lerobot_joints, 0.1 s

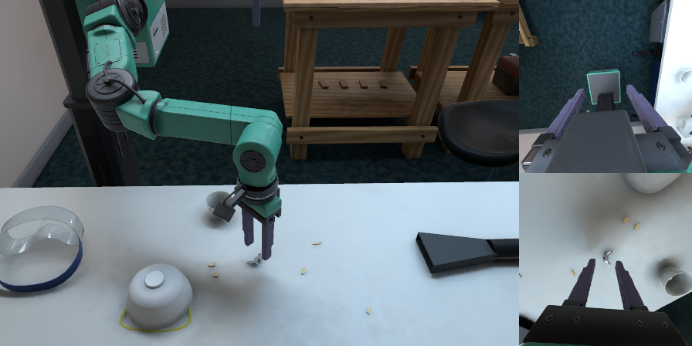R joints 21 72 -15 70 72 -90 -57, 382 -589 51, 0 0 -100, -67 74 0, 38. L joints 123 13 -86 94 123 -98 84, 388 -47 318, 0 0 -100, 0 -100 0, 80. Torso joints 714. Camera 374 -1098 644, 2 78 -63, 100 -2 0
{"right_j1.pos": 20.8, "right_j2.pos": 72.4, "right_j3.pos": -15.4, "right_j4.pos": 70.2, "right_j5.pos": 72.2, "right_j6.pos": -90.0, "right_j7.pos": -56.7, "right_grip.pos": 47, "left_j1.pos": 122.9, "left_j2.pos": 12.8, "left_j3.pos": -86.3, "left_j4.pos": 94.0, "left_j5.pos": 123.1, "left_j6.pos": -97.9, "left_j7.pos": 84.5, "left_grip.pos": 100, "t1.pos": 714.4}

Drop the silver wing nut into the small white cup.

{"right_j1.pos": 20.9, "right_j2.pos": 71.5, "right_j3.pos": -16.1, "right_j4.pos": 69.4, "right_j5.pos": 71.6, "right_j6.pos": -89.2, "right_j7.pos": -57.4, "right_grip.pos": 47, "left_j1.pos": 122.9, "left_j2.pos": 12.8, "left_j3.pos": -86.3, "left_j4.pos": 93.9, "left_j5.pos": 123.1, "left_j6.pos": -97.9, "left_j7.pos": 84.5, "left_grip.pos": 100, "t1.pos": 714.3}
